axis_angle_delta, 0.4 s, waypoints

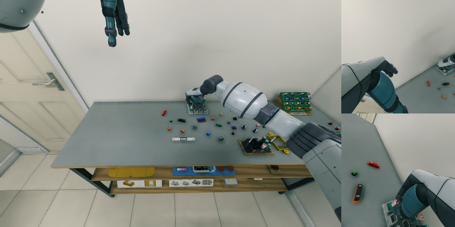R 857 -166 76, 8 -9 -99, 74 67 0, 5, tips 21 40 154, 24 77 155, 9 55 93. L 655 159 553, 0 0 -100, -100 0 0, 119, tips 21 14 152, 30 -130 154, 6 -130 154. Base. Camera 188 -1 646, 72 -1 -70, -2 -100 0

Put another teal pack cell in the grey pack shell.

right position: 0.0 0.0 0.0; rotation: -0.67 -0.29 -0.68 0.5; gripper: 0.0; thumb: 0.1 1.2 -0.3; index: 0.2 -1.2 -0.4; middle: 0.0 -0.1 -0.4
left position: 0.0 0.0 0.0; rotation: -1.00 -0.08 0.00 0.2
base: 0.0 0.0 0.0
